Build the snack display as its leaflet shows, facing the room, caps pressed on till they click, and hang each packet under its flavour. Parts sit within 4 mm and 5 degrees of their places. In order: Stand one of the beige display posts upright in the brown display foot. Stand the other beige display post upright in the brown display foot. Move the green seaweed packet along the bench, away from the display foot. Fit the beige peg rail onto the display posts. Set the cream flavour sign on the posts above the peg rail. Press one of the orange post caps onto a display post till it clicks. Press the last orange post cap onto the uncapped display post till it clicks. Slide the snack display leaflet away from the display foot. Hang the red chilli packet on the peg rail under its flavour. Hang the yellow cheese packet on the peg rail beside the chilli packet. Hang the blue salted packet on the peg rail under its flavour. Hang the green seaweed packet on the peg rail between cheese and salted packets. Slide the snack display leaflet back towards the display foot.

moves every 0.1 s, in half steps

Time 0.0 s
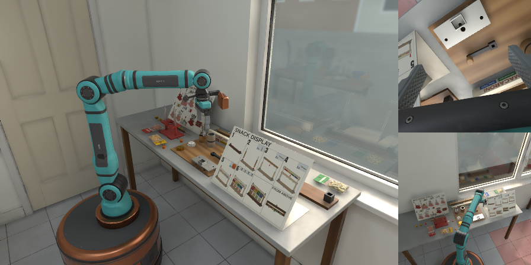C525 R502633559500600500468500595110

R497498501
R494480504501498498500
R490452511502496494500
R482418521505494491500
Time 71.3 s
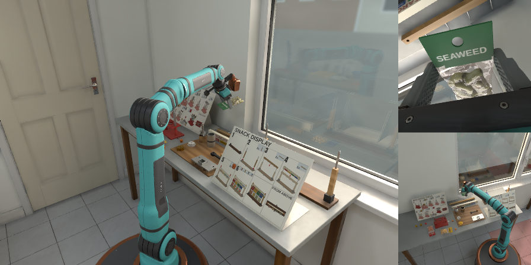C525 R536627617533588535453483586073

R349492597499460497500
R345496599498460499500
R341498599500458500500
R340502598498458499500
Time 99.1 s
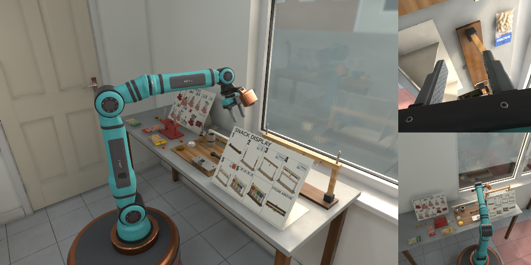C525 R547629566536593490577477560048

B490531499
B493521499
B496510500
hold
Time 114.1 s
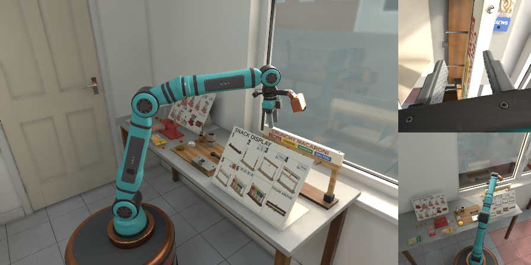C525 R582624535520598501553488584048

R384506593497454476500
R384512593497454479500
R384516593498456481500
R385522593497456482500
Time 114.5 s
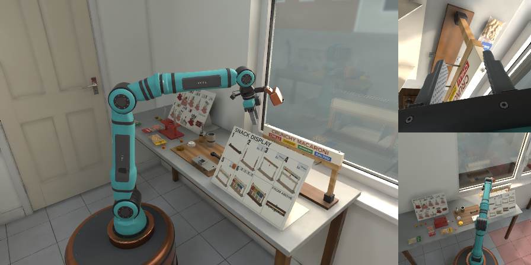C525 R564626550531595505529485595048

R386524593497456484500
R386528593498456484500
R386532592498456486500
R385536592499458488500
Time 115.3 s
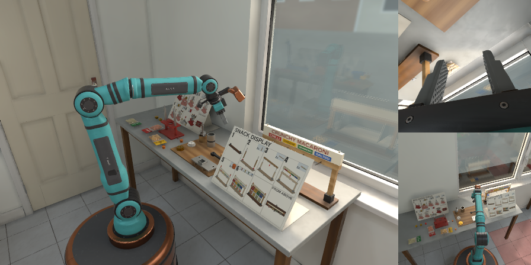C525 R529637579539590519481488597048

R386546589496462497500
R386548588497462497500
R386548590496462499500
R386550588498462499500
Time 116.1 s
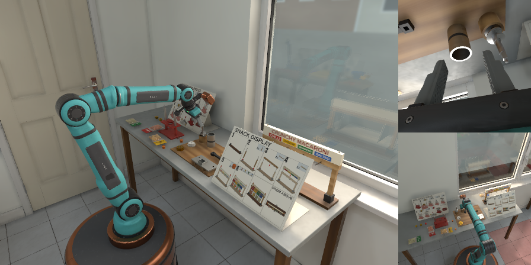C525 R493654607531590529443494582048

R384554585496464499500
R385556586496464499500
R389558584496464499500
R395560579497460497500
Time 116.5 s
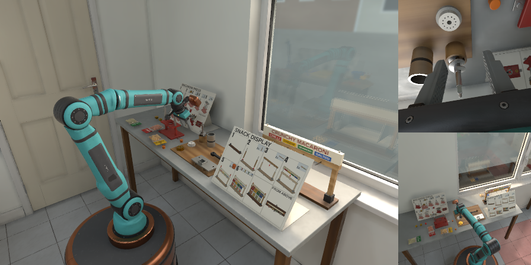C525 R476663620527591532428497569048

R407562573499460496500
R436570558499468496500
R468582540
R491580526500490500500
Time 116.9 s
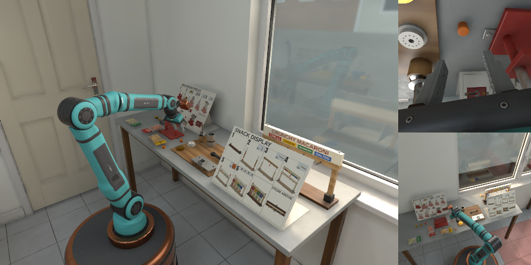C525 R464674630524591535417501555048

R501570516
R502544511
R500524504
hold
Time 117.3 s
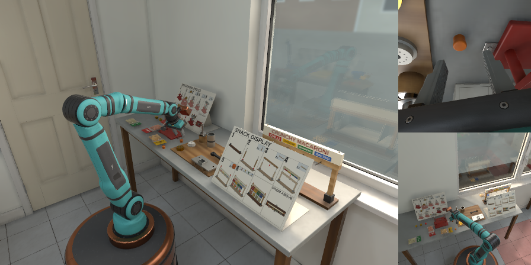C525 R465683632522591535415500553048

hold
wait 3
R499498498
R500498496
hold
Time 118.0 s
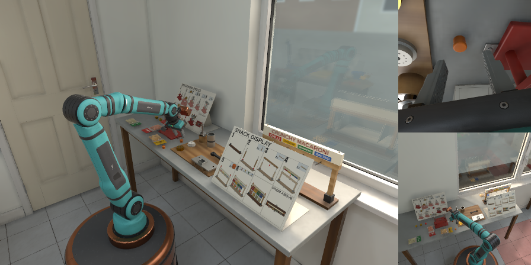C525 R465684632522591536415500553048

hold
hold
E500501
E500514
E500541
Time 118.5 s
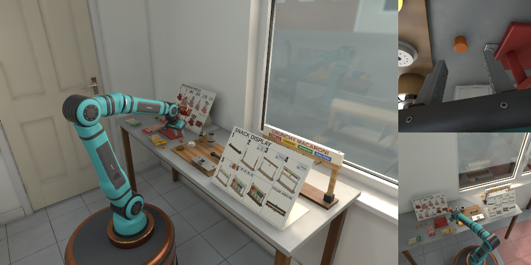C525 R465684632522591536415500553048

E500575
E500604
E500618
E500614
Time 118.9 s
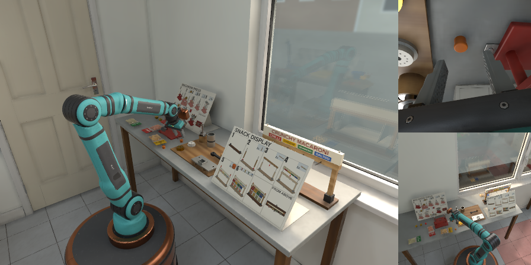C525 R465684632522591536415500553048

E500591
E500556
hold
hold
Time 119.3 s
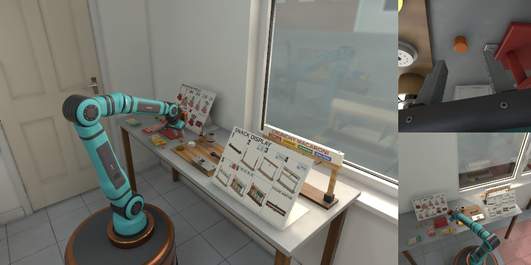C525 R465684632522591536415500553048

hold
hold
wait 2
R502512499
R506528498
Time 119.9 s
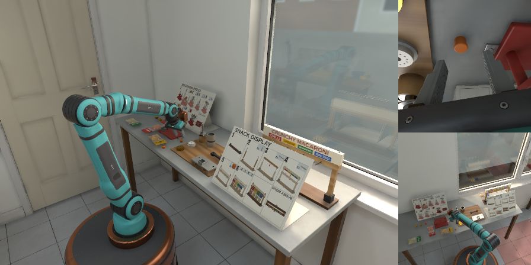C525 R465685632522591536415500553048

R508540502
R507542503
R506538506
R503532505
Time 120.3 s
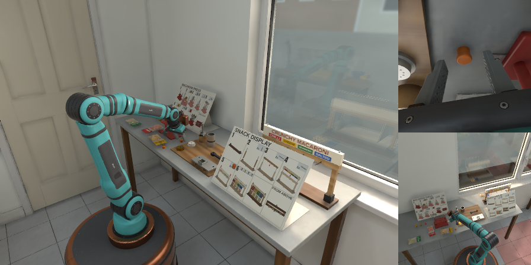C525 R466691633522591535415500553048

hold
R498510501
hold
hold
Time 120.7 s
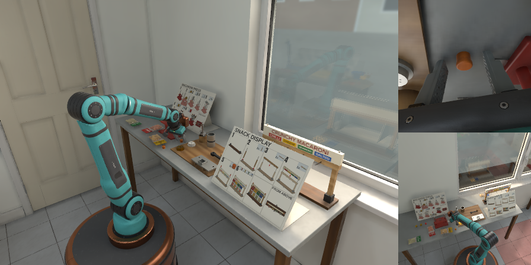C525 R466693633522591535415500553048

hold
R499498498500500500460
R499498498500500500460
R499498498500500500462
hold
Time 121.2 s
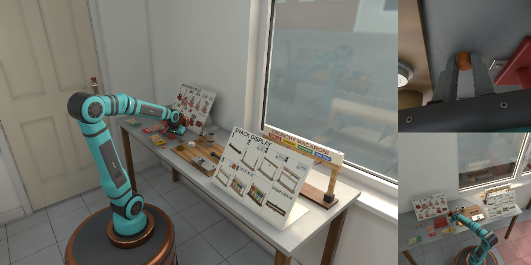C525 R466694633522591535415500553019

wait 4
R499494498
R504474495500504500500
R512448490502508499500
R532422475502516499500
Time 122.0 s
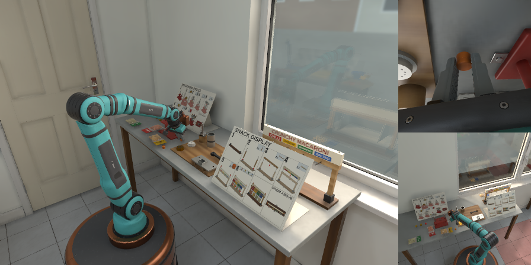C525 R467689632523591535417500555019

R550406460502520499500
R569398445502522499500
R581398438502524499500
R587402433500524497500
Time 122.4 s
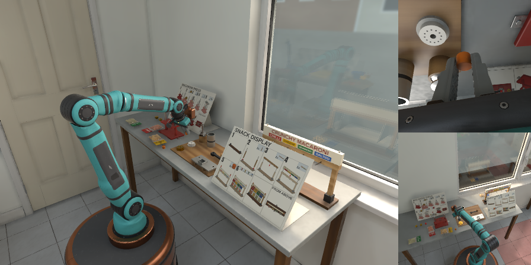C525 R478674625527590534424499565019

R592404429500522497500
R595408427499522498500
R597412425499520499500
R599418424499520499500
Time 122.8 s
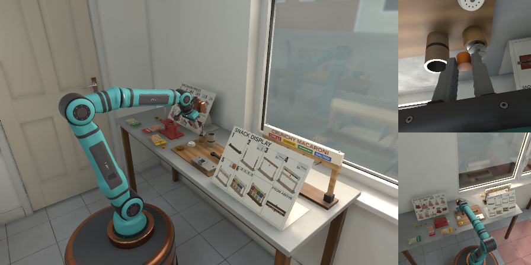C525 R493660613531590530432499573019

R600420421500520497500
R602422420500522497500
R603424420500522497500
R604428420498522499500
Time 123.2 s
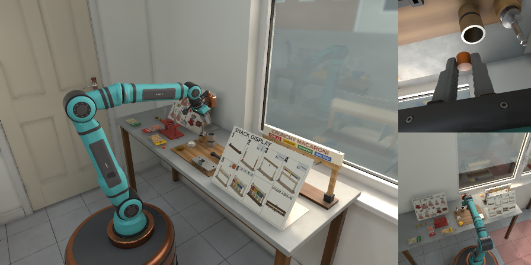C525 R509648601535590527441499580019

R606432420498520499500
R608434418498520499500
R609438417498520499500
R610442414498522499500
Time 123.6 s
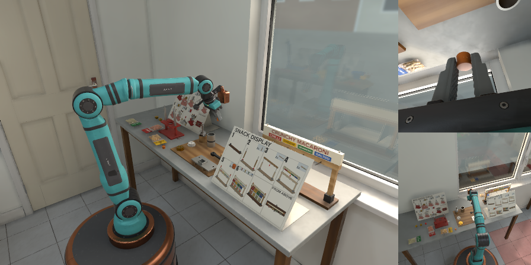C525 R526638589537590523450499586019

R610444415498522499500
R613448414498522499500
R614450416498522499500
R616454414498522499500
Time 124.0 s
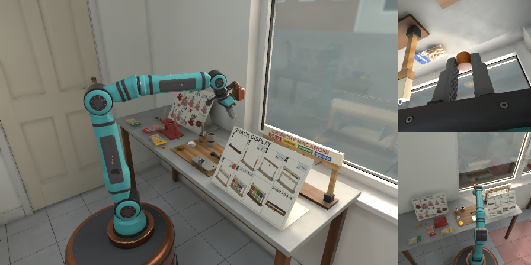C525 R544630575539590518460499592019

R616458414498522499500
R617464412498524499500
R617470412497524501500
R619478414497526501500
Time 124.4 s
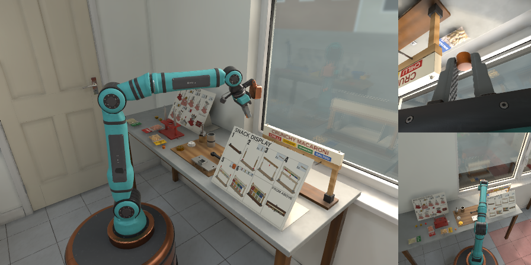C525 R562624562541590512472499596019

R615488419499526502500
R598504431500526500500
R575514446500522500500
R545514466498514500500
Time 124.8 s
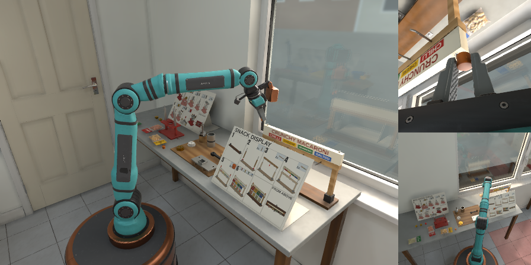C525 R578625551541591507485499599019

R521508483498508500500
R507502495
hold
hold
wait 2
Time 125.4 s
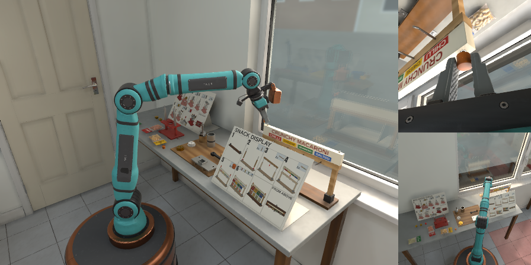C525 R580626550541591506487500599019

R498498502
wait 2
R506500501
R514504502
R516510500
R512512502
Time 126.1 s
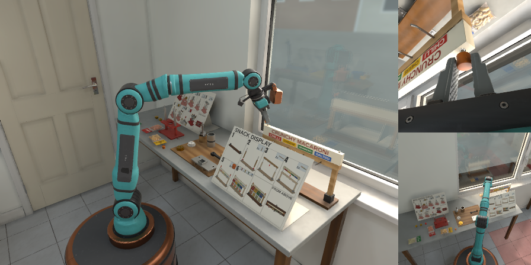C525 R581627550541591506487500599019

R504512501
R500508500
R498508500
R498506500
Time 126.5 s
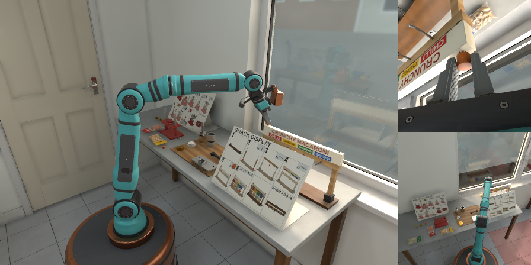C525 R582629550541591506487500599019

hold
hold
hold
hold
R496500501
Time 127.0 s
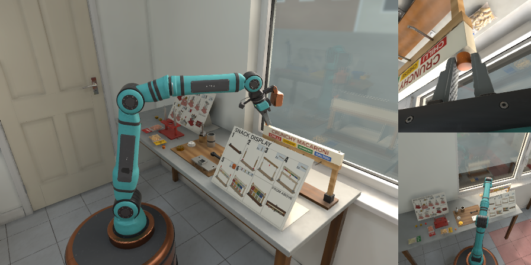C525 R582629550541591506487500599019

R496504501
R498506502
R498508500
R498508500
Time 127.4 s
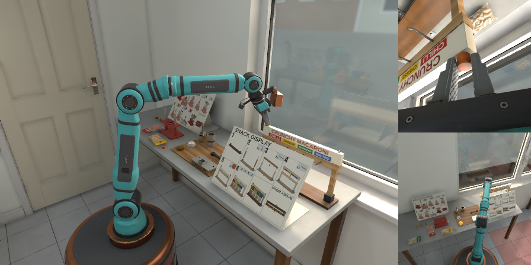C525 R582630550542591505487500599019

R498508500
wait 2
R500504502
R500500502
hold
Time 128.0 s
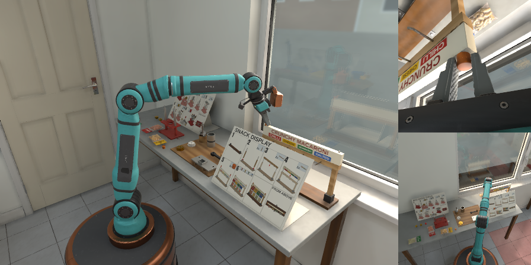C525 R582630550542591505487500599019

hold
R498500500
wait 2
R498500500500500500529
hold
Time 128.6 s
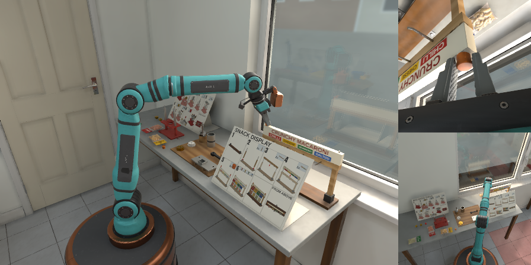C525 R582630550541591505487500599031

hold
hold
R494482501
R490458501
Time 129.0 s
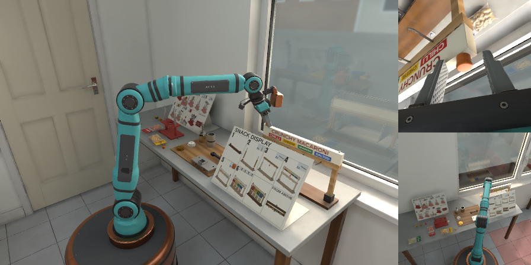C525 R582630550541591505487500599048

R469444506500498500500
R437442518500494500500
R405456534500488502500
R378474546500482502500
